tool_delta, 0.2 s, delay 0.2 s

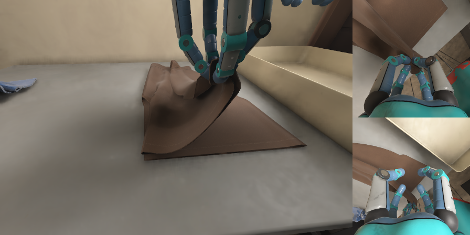R 215 -29 288, -1 100 0, -14 0 -99, 40, tips 0 -27 123, 27 0 123, 0 27 123, -27 0 123. L 48 47 154, 15 99 0, 99 -15 4, 2, tips 0 10 122, 10 0 121, 0 -6 122, -10 0 123. Base. Head -17 37. Camera 983, 0 61 80, 100 0 0

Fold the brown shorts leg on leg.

R506499500500500500501t500500500i500500500m500500500r500500500 L502484497500501493498t500478484i471500476m500531472r535500471 B500504462 E499500
